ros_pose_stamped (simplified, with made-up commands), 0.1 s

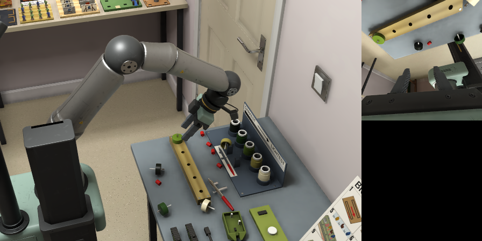R 61 -414 206, 16 53 -83, -96 29 0, 50. Base. Camera -1084 -27 1241, 74 -24 -63, -30 -95 1
pose: {position: {x: 0.0612, y: -0.4136, z: 0.2063}, orientation: {x: -0.571, y: 0.768, z: 0.174, w: 0.232}}
gripper: {position: 0.0504}
base: {forward: 0.0000, left: 0.0000, turn_left: 0.000}

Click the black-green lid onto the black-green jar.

pose: {position: {x: 0.0839, y: -0.3648, z: 0.2304}, orientation: {x: -0.537, y: 0.769, z: 0.199, w: 0.285}}
base: {forward: -0.0002, left: 0.0000, turn_left: 0.000}
